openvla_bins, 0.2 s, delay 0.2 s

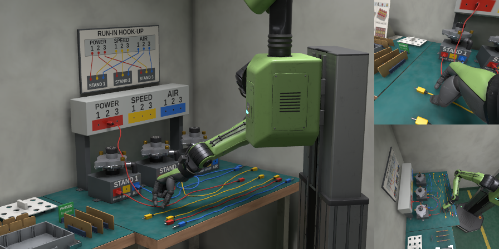R -93 272 2024, -29 95 -14, -72 -11 68, 10, tips 15 29 125, 16 64 125, 6 44 74, -10 40 66. Base. Camera 733, -1 -98 -21

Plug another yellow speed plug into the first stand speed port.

124 130 126 125 127 131 24 128 128 128 128 128 128 128 128 128 128 128 128 128 128 128
